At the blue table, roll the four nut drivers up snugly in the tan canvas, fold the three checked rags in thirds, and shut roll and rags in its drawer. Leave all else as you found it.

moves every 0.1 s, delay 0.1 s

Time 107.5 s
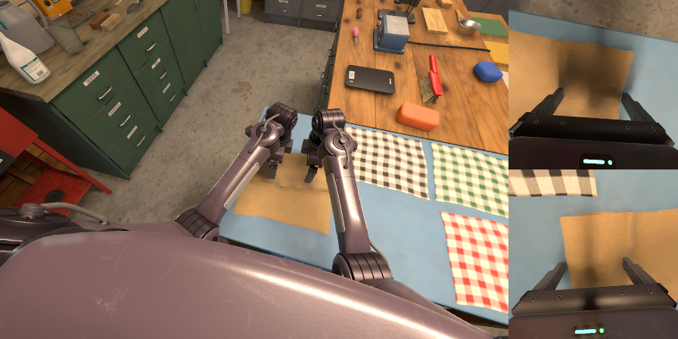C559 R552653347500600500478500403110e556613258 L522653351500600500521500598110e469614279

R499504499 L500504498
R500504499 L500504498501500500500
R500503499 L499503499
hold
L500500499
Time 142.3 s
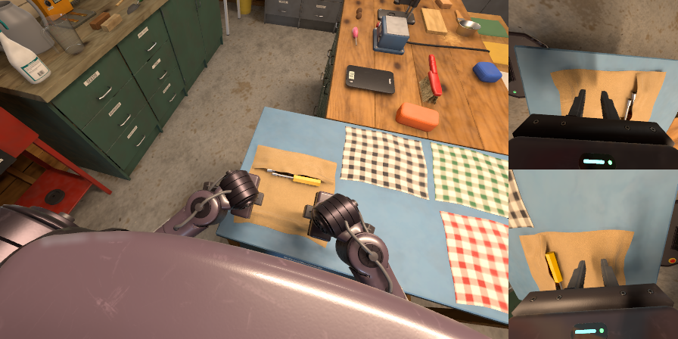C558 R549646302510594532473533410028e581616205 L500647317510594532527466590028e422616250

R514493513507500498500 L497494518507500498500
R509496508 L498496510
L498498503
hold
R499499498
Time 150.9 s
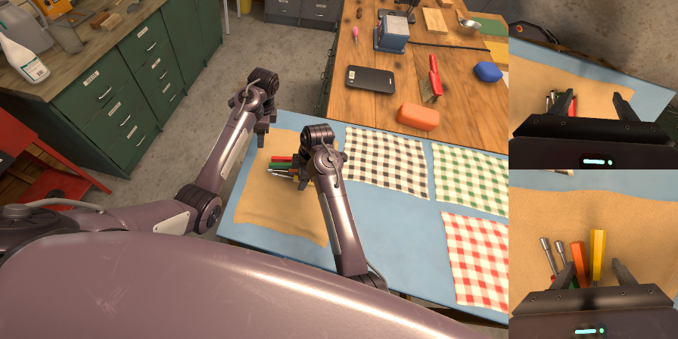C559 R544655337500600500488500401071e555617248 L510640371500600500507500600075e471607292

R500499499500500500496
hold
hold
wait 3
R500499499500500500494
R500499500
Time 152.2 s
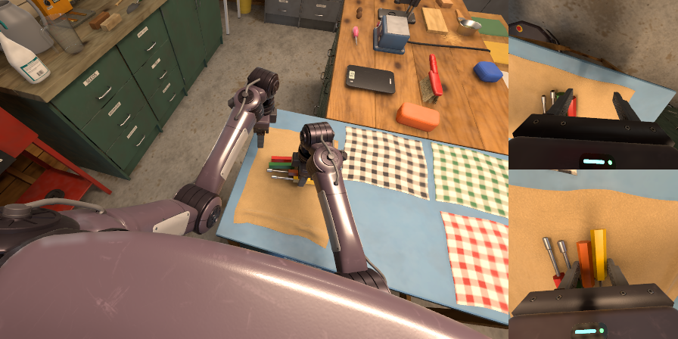C559 R544656338500600500488500401050e555616250 L510640371500600500507500600075e471607292

R500499502
R500499502
R500499502
R500500501
R500500500
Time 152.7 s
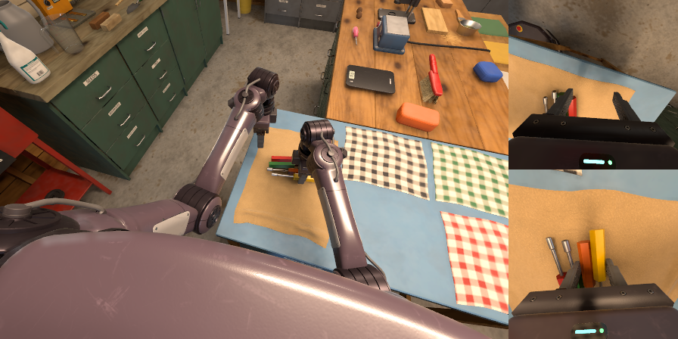C559 R544655340500600500489500401047e555616251 L510640371500600500507500600075e471607292

hold
R500501498500500500493
R500501498
hold
hold
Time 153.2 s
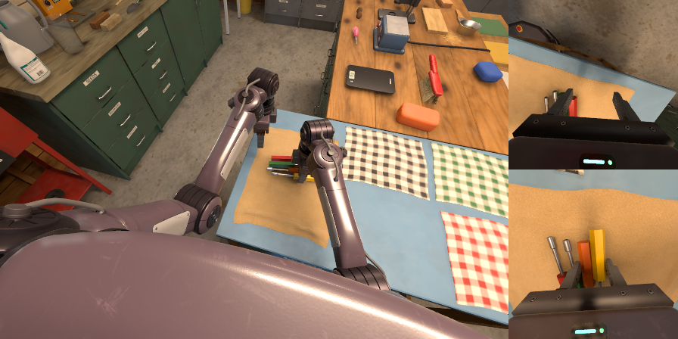C559 R544655341500600500489500401046e555616252 L510640371500600500507500600075e471607292

hold
hold
R500502498500500500493
hold
hold
hold
R500502497499500500504
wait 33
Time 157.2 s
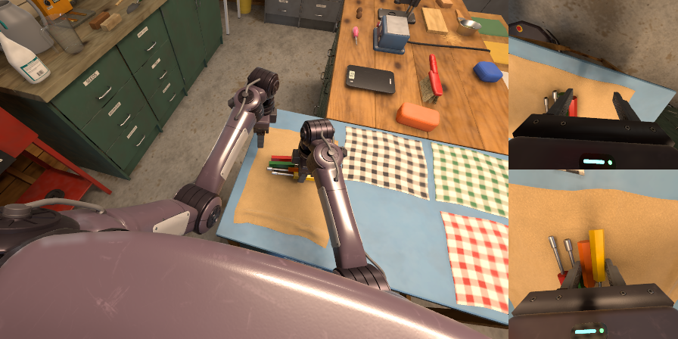C559 R544655341500600501489501401044e555616251 L510640371500600500507500600075e471607292

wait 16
R500499497
R500496495
R500493494500501501500
R501491493501501501504
R501490492502502500500
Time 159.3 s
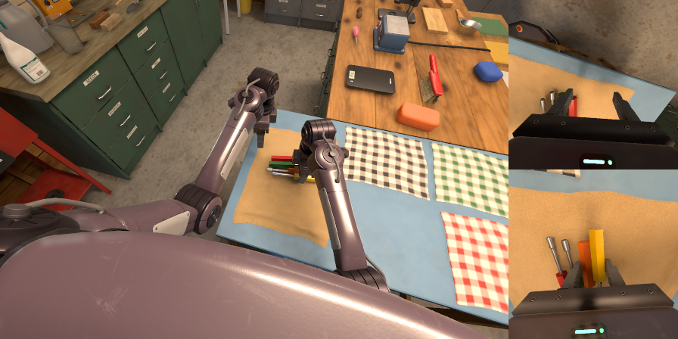C559 R544653339500600500488500401043e554616250 L510640371500600500507500600075e471607292

R501490489502503499500
R502491486501504500500
R503494483500505500500
R503497481499506500500
R503499479498506500500
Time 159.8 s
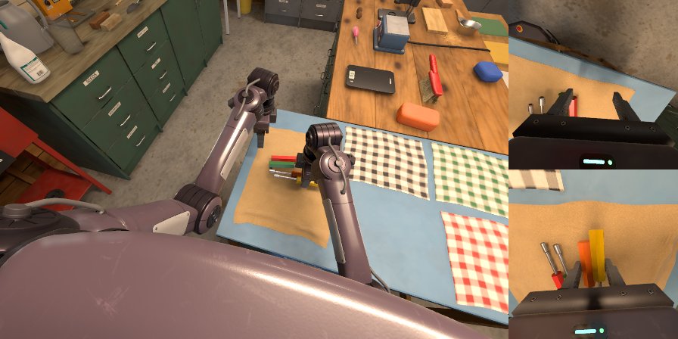C559 R545649332500600502481502402043e556618245 L510640371500600500507500600075e471607292

R504499478498506500500
R503499479498506501500
R502499487499504501500
hold
hold
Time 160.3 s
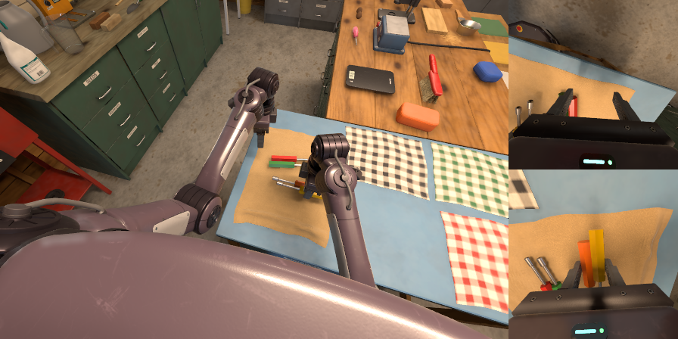C559 R546649323499600500471499404043e556620237 L510640371500600500507500600075e471607292

hold
hold
R499499499
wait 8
L501499498
L508501491
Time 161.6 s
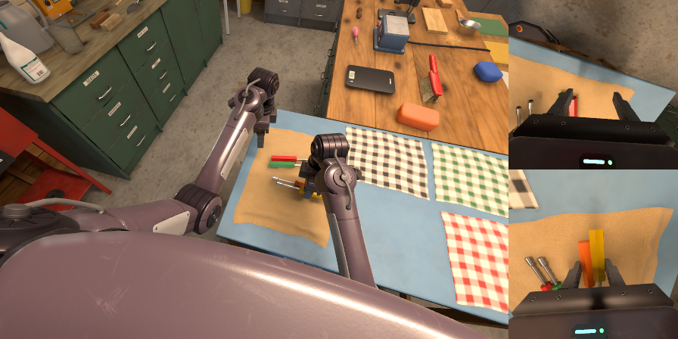C559 R546649323499600499471499404043e557620237 L510640371500600500507500600075e471607292

L515503484
L518503481
L519503481500499499497
L519503482
L518503482500500500500
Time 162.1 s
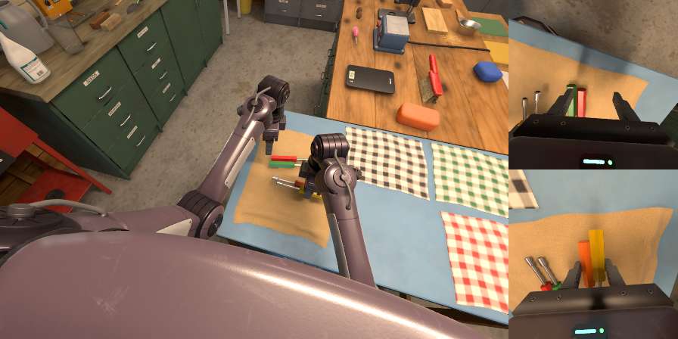C559 R546649323499600499471499404043e556620237 L517642364500600500506500600075e472609288

L518504482
R500499499 L517505483
L512508487e499501498
L506511492
L502512497
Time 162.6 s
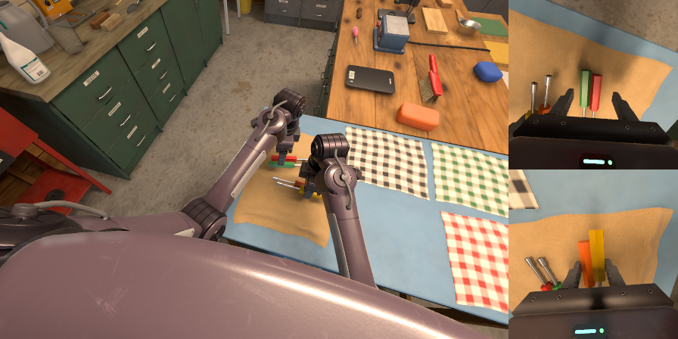C559 R546649323499600499471499404043e556620237 L527645355500600500506500600072e473611284

L500512499
L499511499
L499511499
L500511499
L500511499
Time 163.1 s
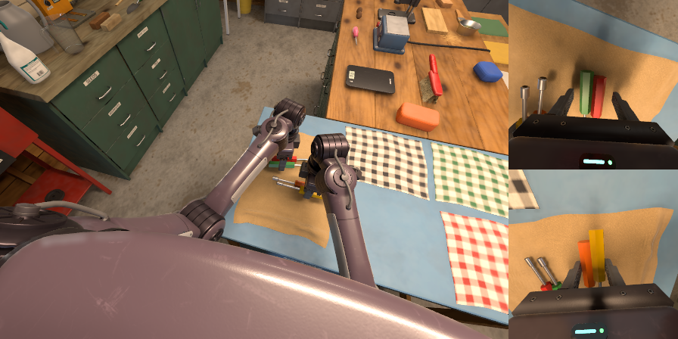C559 R546649323499600499471499404043e556620237 L527652354500600500506500600072e472612283

L499506499
L499501499
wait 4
L500499499500500500497
hold
hold
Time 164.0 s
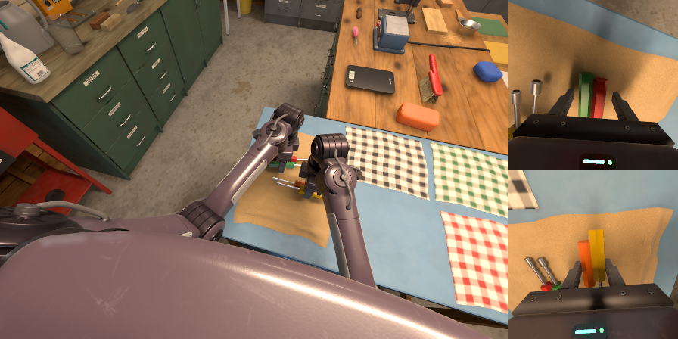C559 R546649323499600499471499404043e556620237 L527655354500600500506500600072e472612283

hold
L499500499501500500497
hold
L499499499500499500497
hold
